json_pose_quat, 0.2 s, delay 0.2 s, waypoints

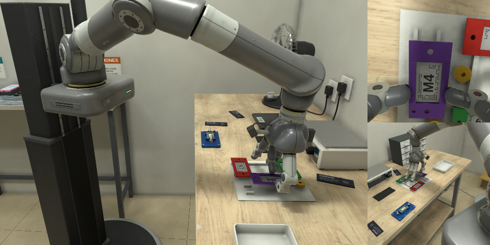R 707 -78 39, -10 1 -99, -35 93 5, 41, tips 0 -34 158, 30 111 168, 0 30 160, -30 106 171. Camera 705 -758 459, -33 87 -38, 94 35 -1
{"arm": {"position": [0.707, -0.078, 0.039], "rotation": [0.048, 0.181, -0.982, -0.016], "gripper": 0.041, "thumb": [0.000, -0.034, 0.158], "index": [0.030, 0.111, 0.168], "middle": [0.000, 0.030, 0.160], "ring": [-0.030, 0.106, 0.171]}}

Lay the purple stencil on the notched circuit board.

{"arm": {"position": [0.675, -0.046, 0.075], "rotation": [0.043, 0.279, -0.959, -0.012], "gripper": 0.026, "thumb": [0.000, -0.033, 0.158], "index": [0.030, 0.114, 0.166], "middle": [0.000, 0.026, 0.159], "ring": [-0.030, 0.107, 0.170]}}
